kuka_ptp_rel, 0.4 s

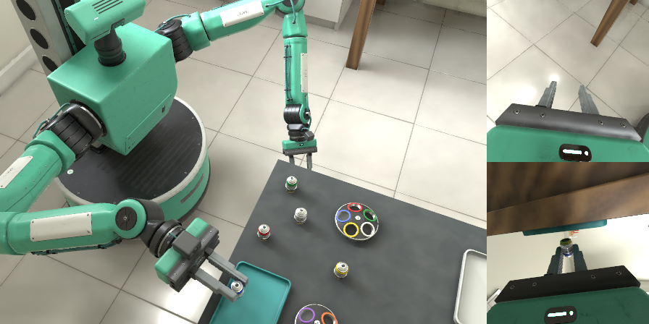R joints 135 59 -112 89 -131 37 -122, 758 -448 860, 100 -7 -2, 7 100 0, 20. L joints 112 44 -147 109 52 -7 -135, 609 204 276, 43 -51 -75, -76 -65 0, 45. Torso joints 33. Camera 912 -669 1548, -32 51 -80, 85 52 0

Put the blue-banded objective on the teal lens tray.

R: PTP_REL {A1 -1.03, A2 0.05, A3 0.13, A4 0.20, A5 -1.53, A6 -0.32, A7 1.29}
R: GRIP(11.9)
